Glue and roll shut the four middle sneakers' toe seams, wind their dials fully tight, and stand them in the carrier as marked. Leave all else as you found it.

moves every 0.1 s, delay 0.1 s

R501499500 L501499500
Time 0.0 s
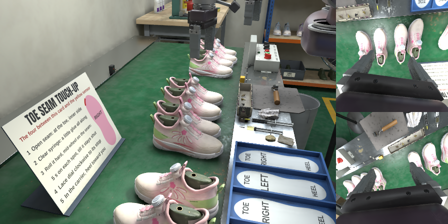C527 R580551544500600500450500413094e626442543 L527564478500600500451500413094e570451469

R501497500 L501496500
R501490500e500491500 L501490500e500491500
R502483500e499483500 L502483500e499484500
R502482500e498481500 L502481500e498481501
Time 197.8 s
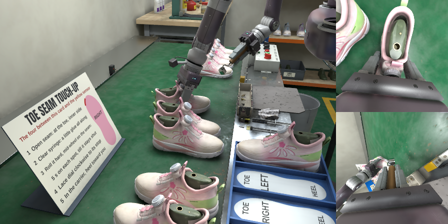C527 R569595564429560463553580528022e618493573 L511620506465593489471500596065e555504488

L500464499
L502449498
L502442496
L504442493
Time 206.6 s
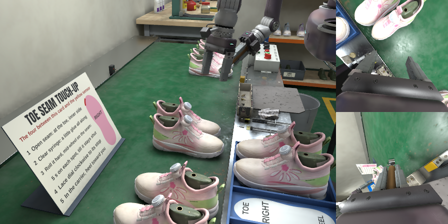C527 R569595564429560463553580527022e618493574 L537586493484598491462502592082e563464482

L481502561502546499500
L483503554502541499500
L488504541502531500500
L493504524502519500500
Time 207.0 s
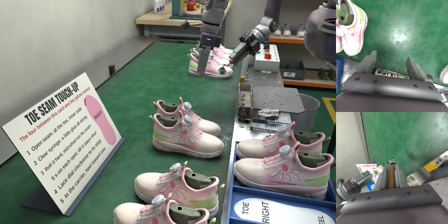C527 R569595564429560463553580527022e618493573 L529588517484599503523501597082e563472487

L497503510502509500500
L499501502
hold
hold
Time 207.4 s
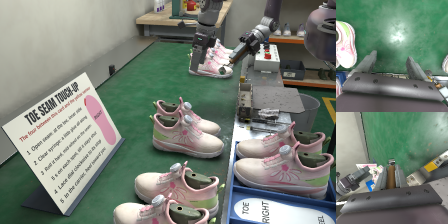C527 R569595564429559463553580527022e618493573 L528589522485599506534500594082e562474488

hold
hold
L500499499
L499499498
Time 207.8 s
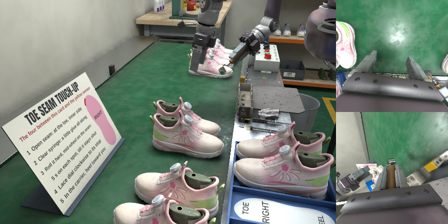C527 R569595564429559463553580527022e618493573 L528589522484599506534500594082e562474488

hold
hold
L501499499
B499504500
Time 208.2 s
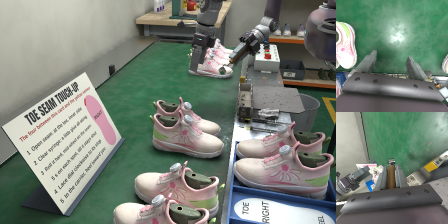C527 R569595564429559463553580527022e618493573 L528589522484599506534500594082e562474488

B497514500
B494527500
R500497495501500500500 B492539500
B489550500
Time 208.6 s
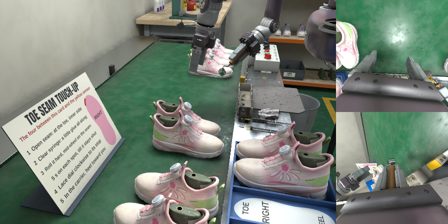C527 R567596557429559463553581527022e616493563 L526589515484599506534500594082e559473478

R500498496 B488558500
B487562500
B487562500
B487558500
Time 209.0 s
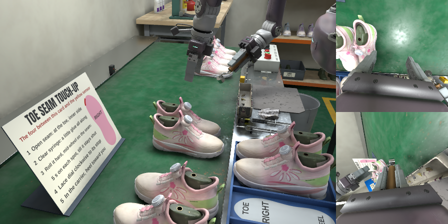C527 R562595532429560463553580528022e610493538 L520589489484599506534499594082e554474453

B488552500
B490543500
B493532500
B496519500
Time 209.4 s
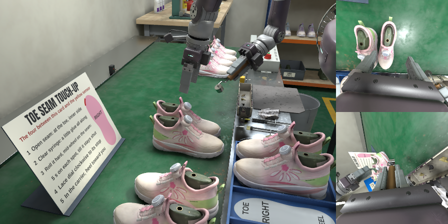C527 R557595511429560463553580528022e606493520 L516589468484599507534499594082e550474434

hold
hold
hold
hold
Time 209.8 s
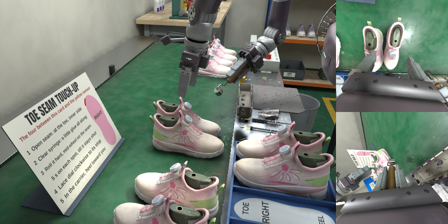C527 R557596509429560463553580527022e606493518 L516589466484599506534500594082e550474432

hold
hold
hold
hold
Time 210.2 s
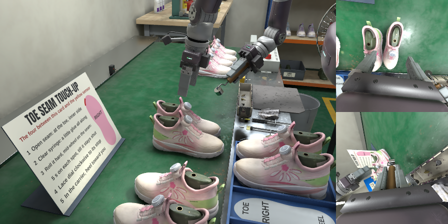C527 R557595508429560463553580527022e606493518 L516589466484599506534500594082e550474432

hold
hold
L501506498500500500497
L502516499
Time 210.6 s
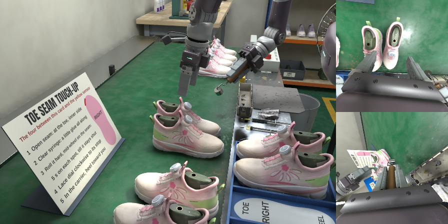C527 R557595509429560463553580527022e606493518 L516589466484599506534500594082e550475433

L503529500
L504538501501499501500
L503543500
L502543500
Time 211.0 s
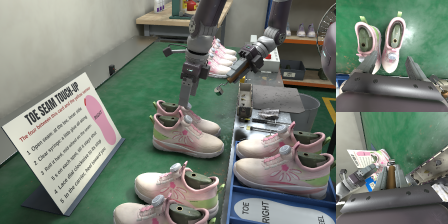C527 R557595508429560463553580527022e606493518 L517603467484599506534500594079e547487437

R500499495500501500500 L502538499
R500499491500502500500 L501530498
R500498488500502500500 L501519499
R500498488500502500500 L501510499
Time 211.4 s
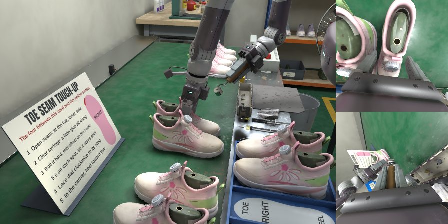C527 R557596507428560465554580526022e605493516 L517618466484599506534500594079e546499438

hold
hold
R500499499 L500499499
L500500499500500500460
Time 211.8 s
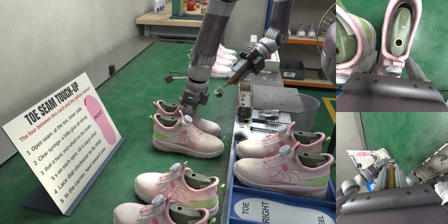C527 R556595504428560465554580526022e605492515 L517619467484598506534499594079e546500438

L500500499500500500460
L501499499500500500460
L501499499500500501490
R501498498500501500500 L501499499500500501490
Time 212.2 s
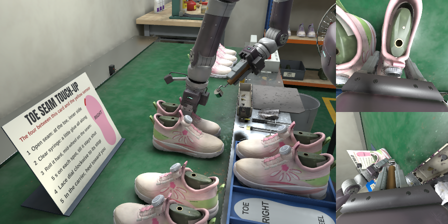C527 R556595504428560465554580526022e605492515 L517620467484598506534500594068e546500439

R500498492500502499500 L500498500500500500490
R499499484500504499500 L497498501
R497499471500507499500 L491498504
R497498461501509498500 L483498508
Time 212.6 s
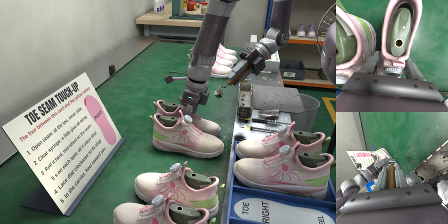C527 R556595500427561469557579523022e603491510 L516620467484599506534500594068e546501438

R496498454501511497500 L476497511
R496499451500512497500 L472497513501501500500
R497500452500511497500 L474499512
R498501455500511497500 L480500510501501501500
